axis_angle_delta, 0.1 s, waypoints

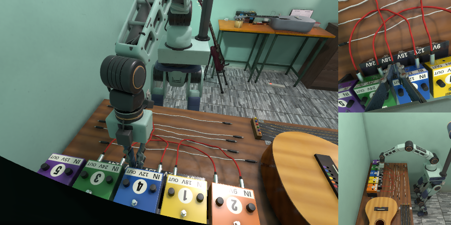R 676 -90 107, 13 -1 -99, 9 100 0, 12. Base. Camera 908 25 545, -72 -6 -69, -9 100 1

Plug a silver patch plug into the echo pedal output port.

position: -0.4 0.0 0.0; rotation: -0.22 -0.96 0.18 0.7; gripper: 0.0
base: 0.0 0.0 0.0
